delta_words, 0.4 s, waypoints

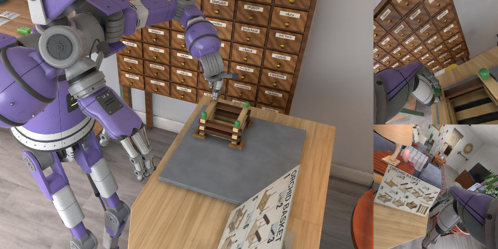R -102 494 523, 0 100 0, 81 0 -59, 96, tips 15 -12 123, 21 106 124, 4 106 125, -13 107 122. L 134 815 1196, -1 100 2, -20 2 -98, 12, tips 15 -32 124, 24 -57 125, 6 -60 124, -10 -43 56. Base. Camera 927, 2 63 78, 100 -3 0

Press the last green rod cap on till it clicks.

R right 0 tipaway 0 L up 14 open 14t500509500i500487500m500490501r500501503 B500500500
